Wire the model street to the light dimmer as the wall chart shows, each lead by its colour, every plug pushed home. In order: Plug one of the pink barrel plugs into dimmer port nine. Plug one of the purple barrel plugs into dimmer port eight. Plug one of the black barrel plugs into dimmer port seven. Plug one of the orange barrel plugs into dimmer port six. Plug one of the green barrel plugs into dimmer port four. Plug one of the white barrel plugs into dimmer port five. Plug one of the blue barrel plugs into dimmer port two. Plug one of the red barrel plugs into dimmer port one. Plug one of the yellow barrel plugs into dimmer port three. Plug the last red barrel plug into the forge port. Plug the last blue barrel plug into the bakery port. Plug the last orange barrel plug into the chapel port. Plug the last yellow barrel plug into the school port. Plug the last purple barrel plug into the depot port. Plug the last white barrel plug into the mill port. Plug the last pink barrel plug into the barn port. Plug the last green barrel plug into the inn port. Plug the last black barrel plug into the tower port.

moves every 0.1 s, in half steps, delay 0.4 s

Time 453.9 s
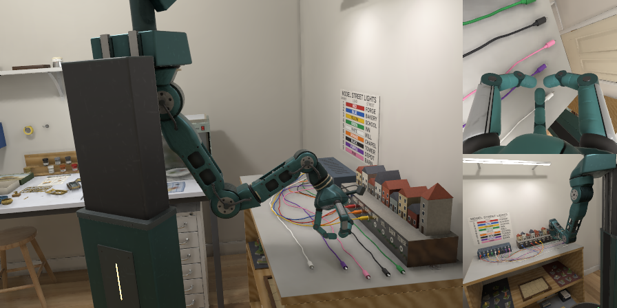C514 R569626494508581442419471449014t500485636i513508637m486508637e489600516

R500510493
R501524486
R501540476
R502548471500502500500
R501546478
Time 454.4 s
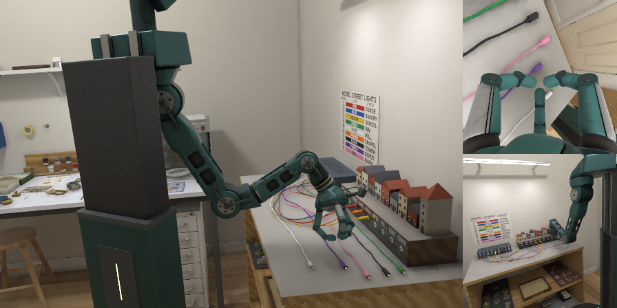C514 R568627493505581442417471453014t500485636i513508637m486508637e490600515

R501540488
R501532496
R500524500
R500514500
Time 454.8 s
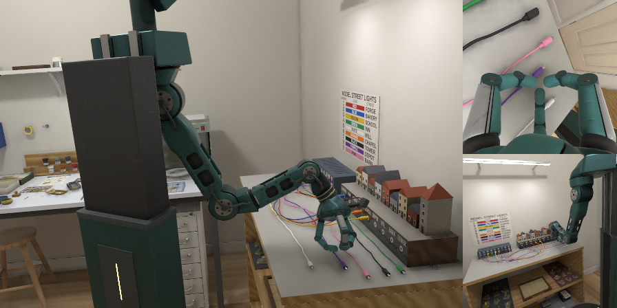C514 R568634488504581441417470453014t500485636i513508637m486508637e488601514

R499510502
Rt500504501i496497500m504498501
Rm503498501
Rt500505500i495497500m503498501
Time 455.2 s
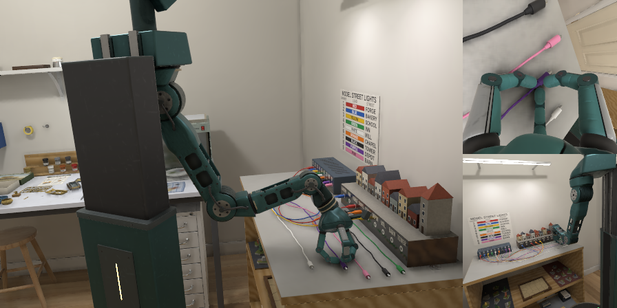C514 R569641487504581441416470454014t500485636i513508637m487508636e487601513

Rt500505500i499500500m504498501
Rt500500499m501500500
Rt500503497i495497496m505497496
Rt500503496i494497496m505497495
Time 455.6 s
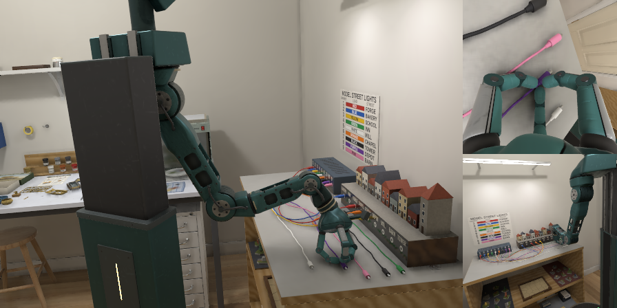C514 R568642487504581442417471453008t500488637i511506637m489506636e487601513

Rt500504497i494496496
R501508498t500505496m506496495
Rt500505496i496498497
Rt500506496i496498498m507496495
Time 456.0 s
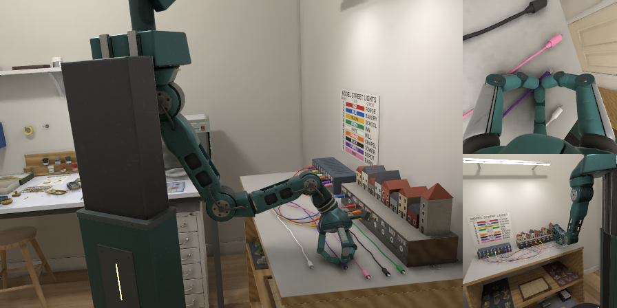C514 R568642487504581442417471453006t500489637i511506636m490506637e487601513

R501498498m508495494
R501484498t500507496i495497497
R503462502498494499500i494497496m510494493
R506438512498486499500i495497497m509495494
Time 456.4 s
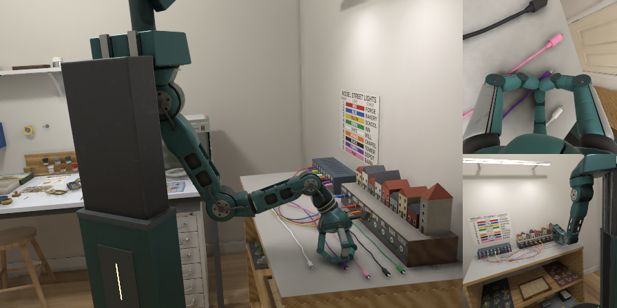C514 R568642487504581442417471453002t500490636i506503633m491505636e487601513

R508438526498474499500t500507495m509495493
R514458538498458499500
R519478542498450499500t500509494i493496495m511494491
R520488543498448499500i492496494m512493490
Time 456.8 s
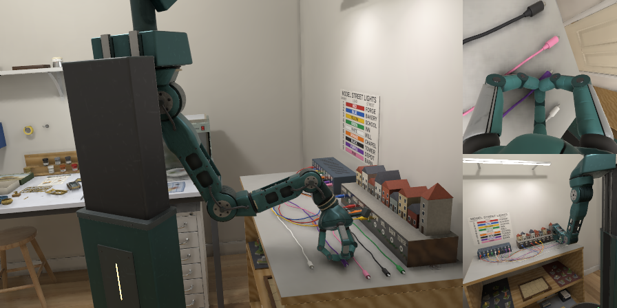C514 R569639487504581442417470453001t500490636i506503633m491505636e487601513

R521492546498448499500t500510493i491495493m513492489
R519492544500448500500
R519494544500446500500
R520496543500446497500
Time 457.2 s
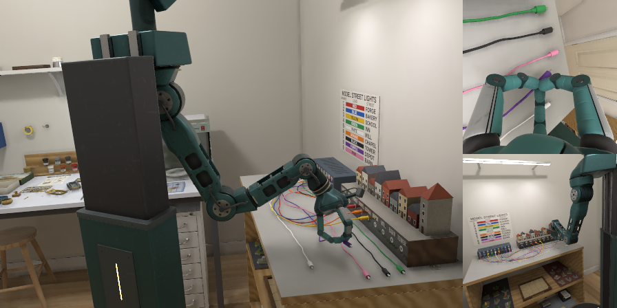C514 R572628494522580445434471431001t500490636i505503634m491505637e486601514

R521500541500448497500
R521502541498448499500
R523504542498446499500
R522506544500448500500
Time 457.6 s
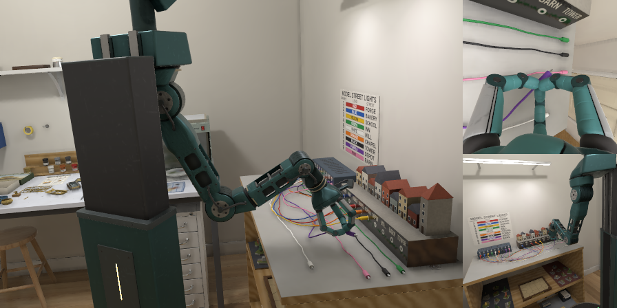C514 R577627504543580457466470411001t500490637i505503634m491505637e486602514

R523506542500448500500
R524508541498448499500
R529512537498454499500
R538518529500466500500
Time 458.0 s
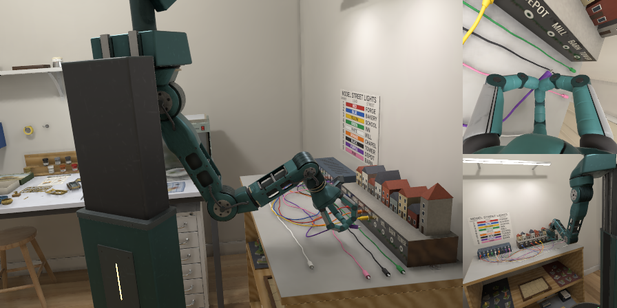C514 R581627513556578474498470405001t500490637i505503634m491505637e488601513

R541522519500478500500
R534520508i492495494m512493490
R522514504i491495493m513492489
R509506502t500509494i493496495m512493491
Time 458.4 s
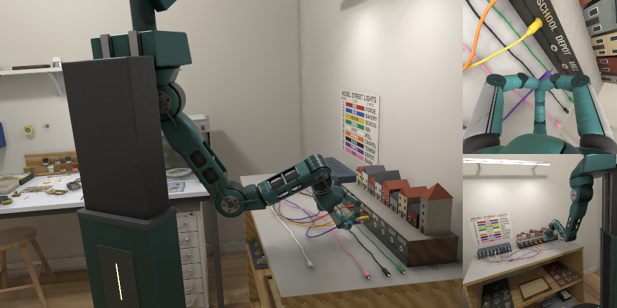C514 R588629524563578498537468413001t500490637i505503634m491505637e495597512

Rt500508495i494497496m510494493
hold
Rm510494492
R504500498
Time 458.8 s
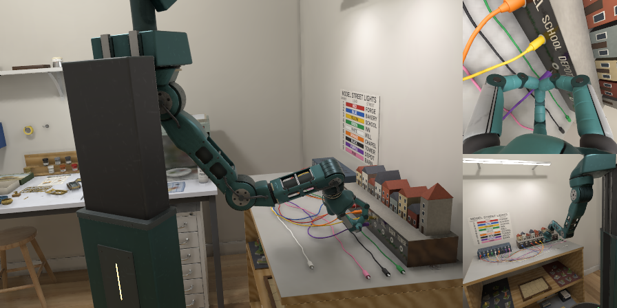C514 R595633527563578505545468417001t500490637i505503634m491505637e502593512

R510500497
R514500498
R513500500
R513500502
